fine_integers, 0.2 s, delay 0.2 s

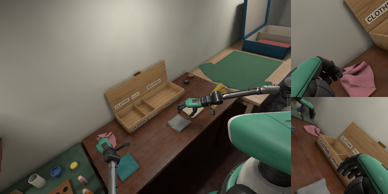R 518 -200 944, 32 22 -92, 75 54 38, 60, tips 15 10 124, 21 84 125, 4 84 125, -13 85 122, -27 87 109. L 723 296 886, 45 -2 -89, -89 3 -45, 46, tips 15 -17 124, 21 -78 125, 4 -78 125, -12 -79 122, -27 -81 109. Base. Camera 97 329 1692, 65 -40 -65, -62 -77 -15
51822,-20034,94373,13347,25865,5107,5971,1478,968,12432,2143,8434,12513,393,8444,12525,-1260,8485,12197,-2745,8705,10933,72274,29619,88555,-19348,19954,-4856,4614,1505,-1683,12430,2109,-7770,12538,384,-7824,12544,-1243,-7868,12171,-2744,-8066,10928,0,0,0

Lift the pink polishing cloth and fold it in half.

51824,-20009,94364,13343,25865,5110,5977,1487,936,12432,2139,8453,12513,397,8463,12528,-1257,8504,12198,-2734,8704,10934,75654,28987,86494,-18469,19951,-5744,4204,1500,-1736,12437,2109,-7550,12537,381,-7703,12542,-1243,-7668,12171,-2744,-7866,10928,-1,9,1
